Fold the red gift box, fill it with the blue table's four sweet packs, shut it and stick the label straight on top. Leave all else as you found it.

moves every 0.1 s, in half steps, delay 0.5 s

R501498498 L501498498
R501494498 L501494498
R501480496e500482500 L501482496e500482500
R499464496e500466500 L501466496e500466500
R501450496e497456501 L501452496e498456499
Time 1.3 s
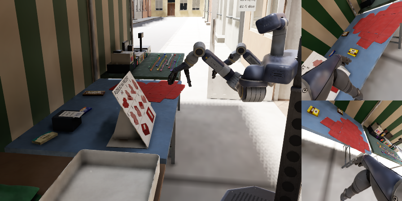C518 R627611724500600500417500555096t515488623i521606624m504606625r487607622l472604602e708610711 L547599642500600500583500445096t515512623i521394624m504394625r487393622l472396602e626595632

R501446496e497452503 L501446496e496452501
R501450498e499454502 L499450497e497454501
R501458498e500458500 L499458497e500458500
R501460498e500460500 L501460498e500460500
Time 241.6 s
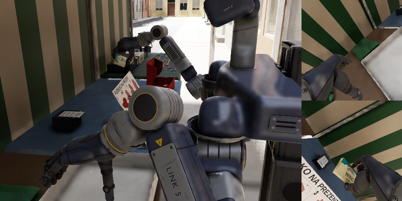C518 R476552591463581546408461494032t515515625i515580626m507545563r490542556l478542551e570580562 L477576371480598505593521471096t515511623i521396625m504395626r488395622l472396602e538589315

B463458489
B467462490
B471467491
B475471493
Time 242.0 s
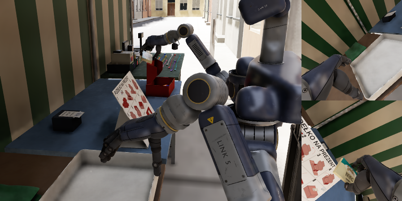C518 R508552612465581548408461498032t515515625i515580626m507545563r490542556l478542551e600580578 L500576392480598506592521467096t515511623i521396625m504395626r488395622l472396602e558589333

B479476494
B484482495
B488487497
B493493498
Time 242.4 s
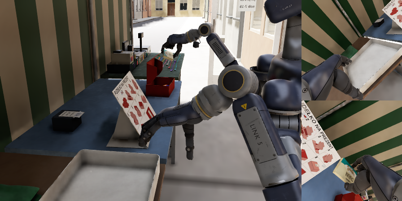C518 R534552628466581549408461500032t515515625i515580626m507545563r490542556l478542551e623580590 L519576407480598507591521464096t515511623i521396625m504396626r488395622l472396602e574589346

Rt502512498r500501500 B499497499
B505495498
B511487496
B517479493
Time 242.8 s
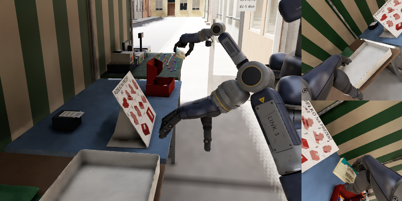C518 R548553635467581549408461502032t515515625i515580626m507545563r490542556l478542551e635580596 L529576416480598507590521462096t515511623i521396625m504396626r488395622l472396602e582589353

B522472490
B527466488
B531460486
B535456485
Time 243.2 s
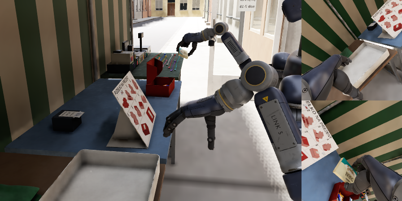C518 R549552637468580550408461502032t516515624i515580626m507545563r490543556l478542551e635580599 L529576417481598508590521462096t515511623i521396625m504396626r488395622l472396602e581589357

B538452483
Rt499512499 B541449482
B542448482
B542447482
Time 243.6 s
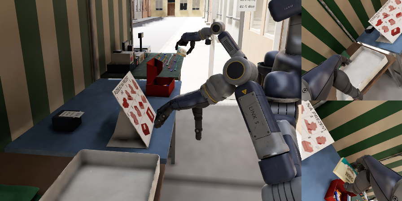C518 R549552657469581551408461506032t516515624i515580626m507545563r490543556l478542551e634580617 L522576438481598508589521459096t515511623i521396625m504396626r488395622l472396602e571589376

B541447481
B540449482
B538452483
B535456485
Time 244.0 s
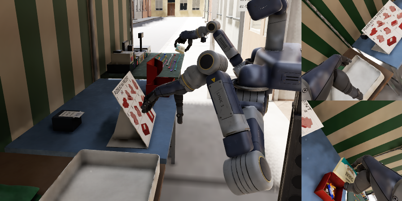C518 R551552687472581552408461510032t515515625i515580626m507545563r490543556l478542551e633580644 L512576470481598509587521454096t515511623i521396625m504396626r488395622l472396602e557589407

B531461486
B527466488
B522472490
B517479493
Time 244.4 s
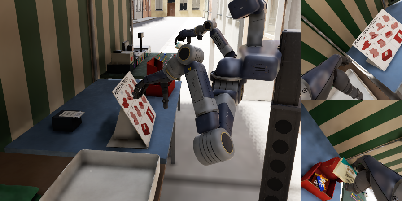C518 R554553720475581554409461515032t515515625i515580626m507545563r490543556l478542551e635580671 L504576505482598510584520450096t515511623i521396625m504396626r488395622l472396602e545589439

B511487495
B505494498
hold
hold
